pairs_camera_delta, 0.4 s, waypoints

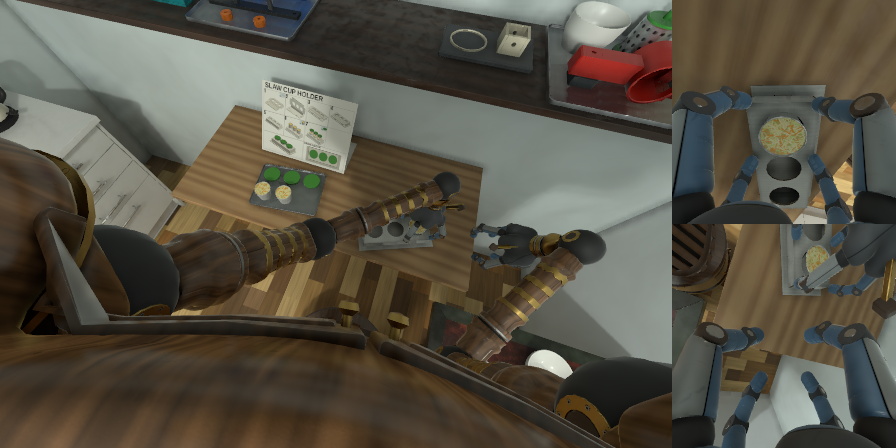R 506 74 871, -23 7 97, 68 -71 21, 84, tips 0 -52 179, 52 0 179, 0 52 178, -52 0 179. L 321 9 1008, 0 43 90, 74 60 -29, 119, tips 0 65 178, 73 0 177, 0 -74 177, -69 0 178. Camera 1821, 0 -43 -90

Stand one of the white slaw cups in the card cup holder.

R: position x=+0 y=+0 z=+0 grip=+1 thumb thumb_x=+0 thumb_y=+0 thumb_z=+0 index index_x=+0 index_y=+0 index_z=+0 middle middle_x=+0 middle_y=-1 middle_z=+0 ring ring_x=+0 ring_y=-1 ring_z=+0 | L: position x=+0 y=+0 z=+0 grip=-12 thumb thumb_x=+0 thumb_y=-3 thumb_z=+0 index index_x=-11 index_y=+0 index_z=+2 middle middle_x=+0 middle_y=+9 middle_z=+2 ring ring_x=+9 ring_y=+0 ring_z=+2
